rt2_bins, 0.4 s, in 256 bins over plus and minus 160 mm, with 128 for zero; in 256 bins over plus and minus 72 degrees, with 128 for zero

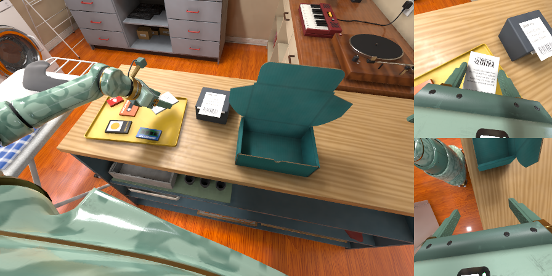R 475 -312 1086, -5 22 -97, 98 20 0, 110. L 518 364 916, 59 -30 -75, -46 -89 0, 69. Base. Head 22 56. Camera 125 27 1383, 52 21 -83, 38 -93 0

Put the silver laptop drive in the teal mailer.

0 128 128 128 128 128 128 0 122 104 142 128 128 121 107 128 128 128 128 128
